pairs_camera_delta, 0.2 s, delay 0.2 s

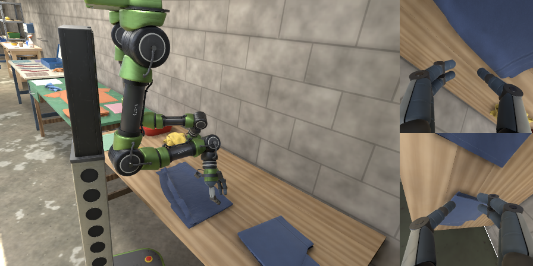R 88 272 1100, 34 85 41, 38 -52 76, 40, tips 0 -29 146, 12 28 147, -12 28 147. L -4 126 1485, 27 83 49, -93 10 34, 40, tips 0 29 145, 12 -28 147, -12 -28 147. Base. Camera 850, 7 -92 -39

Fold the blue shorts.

R: position x=+3 y=+11 z=+4 rotation rx=+5.5 ry=+13.6 rz=+6.2 grip=+1 thumb thumb_x=+0 thumb_y=+0 thumb_z=+0 index index_x=+0 index_y=+0 index_z=+0 middle middle_x=+0 middle_y=+0 middle_z=+0 | L: position x=+13 y=+19 z=-11 rotation rx=-5.5 ry=-15.7 rz=-9.7 thumb thumb_x=+0 thumb_y=+0 thumb_z=+0 index index_x=+0 index_y=+0 index_z=+0 middle middle_x=+0 middle_y=+0 middle_z=+0 | base forward=+0 left=+0 turn_left=+0.0
